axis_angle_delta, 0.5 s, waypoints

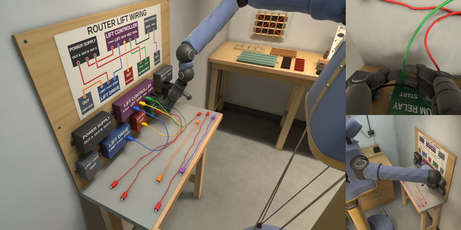R 780 -261 83, 42 -12 -90, 6 99 -11, 6, tips 0 -17 159, 15 9 161, -15 14 162. Base. Camera 335 681 768, 33 -74 -58, -91 -40 0

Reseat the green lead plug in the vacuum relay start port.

position: 0.1 2.0 0.8; rotation: -0.77 0.59 -0.24 0.1; gripper: 0.0; thumb: 0.0 2.6 -1.9; index: 0.0 -2.2 -1.4; middle: 0.0 -2.5 -1.6
base: 0.0 0.0 0.0
